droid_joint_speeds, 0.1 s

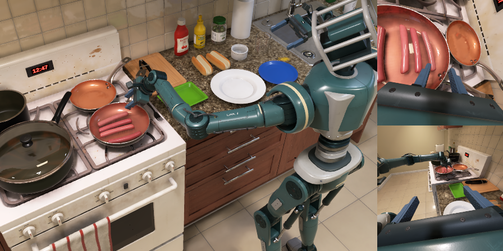R joints 49 38 -20 123 -79 70 -25, 395 -56 1264, 14 94 -31, 98 -9 16, 110. L joints 65 64 -62 72 -134 64 82, 599 580 1048, 50 43 -75, 84 -43 32, 44. Torso joints 480. Camera -716 1143 2272, 60 -40 -69, -54 -84 2

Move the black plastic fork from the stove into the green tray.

[0.00, 0.00, 0.00, 0.00, 0.00, 0.00, 0.00, 0.00, -0.05, 0.15, -0.05, 0.39, 0.06, -0.08, -0.41, 0.60, 0.000]
